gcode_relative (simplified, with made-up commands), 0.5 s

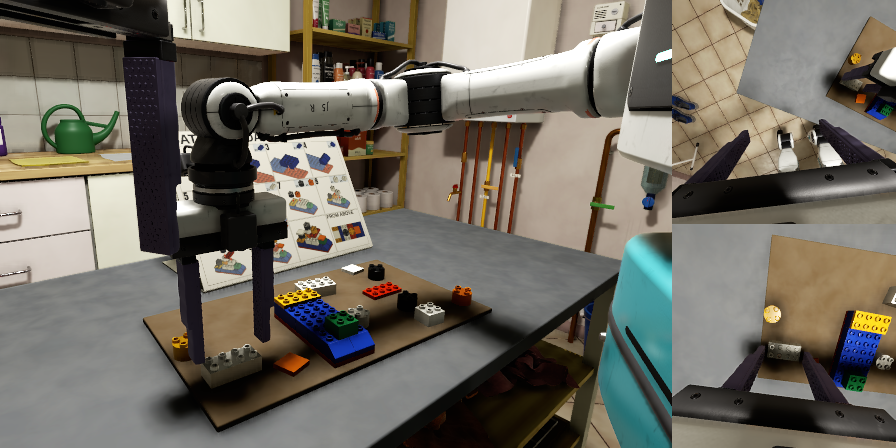R 489 -143 53, 0 0 -100, -57 -82 1, 70. L 429 99 234, 0 0 -100, 0 -100 0, 128. Base. Camera 236 251 318, 30 -92 -26, -95 -32 3

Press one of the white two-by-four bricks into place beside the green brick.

T1 G91 G1 X0.0 Y-0.2 Z-12.5
